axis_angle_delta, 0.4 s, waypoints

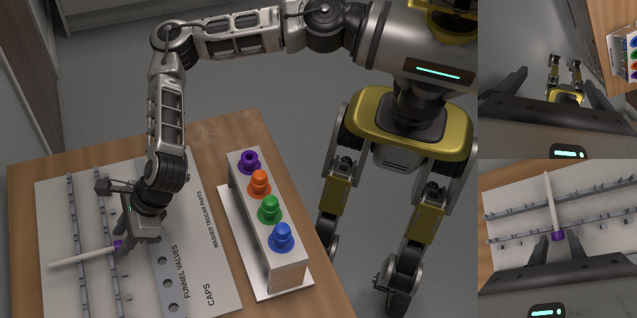R 498 -471 54, 34 -41 -85, -77 -63 0, 37. L 307 149 382, 0 0 -100, 0 -100 0, 110. Base. Camera 848 -81 910, -57 -23 -79, -37 93 0

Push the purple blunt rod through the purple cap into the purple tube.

right position: 0.0 0.0 -2.0; rotation: -0.04 0.02 1.00 0.5
left position: -0.1 0.0 0.0
base: 0.0 0.0 0.0
